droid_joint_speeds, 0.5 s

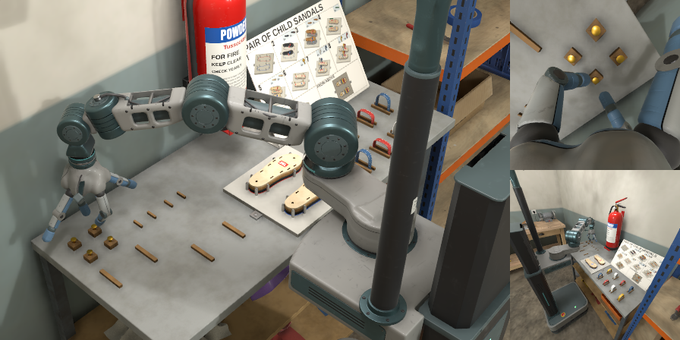R joints 9 -48 69 41 0 70 39, 645 311 63, 0 0 -100, 100 0 0, 28, tips 0 -23 157, 124 0 138, 0 23 158, -124 0 138. Torso joints 595. Base. Camera -504 1022 1263, 52 -58 -63, -74 -67 0

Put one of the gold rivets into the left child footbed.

[-0.02, 0.03, 0.12, -0.07, 0.01, -0.03, -0.01, 0.85, 0.000, 0.002, 0.000, 0.000, 0.000, 0.002, 0.000, -0.004, -0.001, 0.003, 0.000, -0.001, -0.006, 0.000, 0.000, 0.000]
